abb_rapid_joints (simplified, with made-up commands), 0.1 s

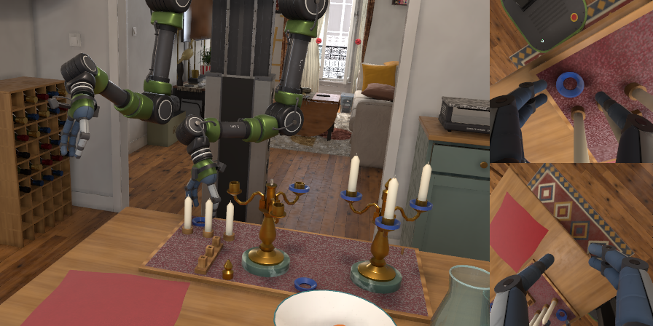R joints 21 4 117 40 -86 114, 539 -320 255, 34 -7 -94, -64 -75 -17, 51, tips 0 -35 145, 12 33 146, -12 33 146. L joints -47 0 94 -38 -100 -85, 369 -6 65, -1 -2 -100, 60 80 -3, 72, tips 0 45 145, 12 -44 147, -12 -44 146. Torso joints 680. Base. Camera 1687 325 632, -94 -15 -30, -18 98 6
T_ROB_R: MoveAbsJ [21.1,4.3,117.0,39.8,-85.7,114.4], v10, fine, tool0;
T_ROB_R: g_MoveTo 51.1;
T_ROB_R: Set_thumb [0.0,-34.8,145.5];
T_ROB_R: Set_index [11.5,33.5,146.3];
T_ROB_R: Set_middle [-11.5,33.5,146.3];
T_ROB_L: MoveAbsJ [-46.8,0.0,94.2,-38.0,-99.8,-85.0], v10, fine, tool0;
T_ROB_L: g_MoveTo 72.4;
T_ROB_L: Set_thumb [0.0,45.4,145.2];
T_ROB_L: Set_index [11.5,-44.2,146.8];
T_ROB_L: Set_middle [-11.5,-43.9,146.4];
Set_torso [679.5];
Set_base [0.0,0.0,0.0];

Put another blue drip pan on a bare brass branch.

T_ROB_R: g_MoveTo 51.0;
T_ROB_R: Set_thumb [0.0,-34.6,145.0];
T_ROB_R: Set_index [11.5,32.9,146.4];
T_ROB_R: Set_middle [-11.5,32.9,146.4];
T_ROB_L: MoveAbsJ [-46.7,0.0,93.5,-37.8,-99.1,-84.5], v30, fine, tool0;
T_ROB_L: g_MoveTo 70.7;
T_ROB_L: Set_thumb [0.0,43.0,145.2];
T_ROB_L: Set_index [11.5,-41.9,146.8];
T_ROB_L: Set_middle [-11.5,-41.6,146.4];
